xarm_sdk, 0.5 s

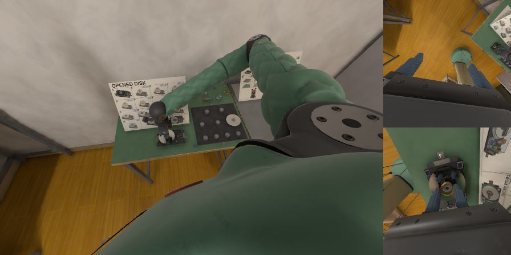R 531 -115 70, 0 0 -100, 92 -39 0, 32. L 548 499 642, 0 0 -100, 0 -100 0, 110. Base. Head -32 58. Camera 120 -33 769, 45 -28 -85, -52 -85 1
right.set_servo_cartesian([531.0, -115.0, 69.9, 180.0, 0.1, 67.1])
right.set_gripper_position(245)
left.set_servo_cartesian([548.4, 499.5, 641.9, 179.9, 0.1, 0.0])
left.set_gripper_position(850)
base.move(0.0, 0.0, 0.0)
head.move(-31.6, 57.8)

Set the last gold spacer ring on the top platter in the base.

right.set_servo_cartesian([531.3, -115.7, 61.2, 180.1, 0.1, 67.1])
right.set_gripper_position(2)
left.set_servo_cartesian([548.5, 499.6, 641.8, 179.9, 0.1, 0.0])
head.move(-31.4, 57.7)
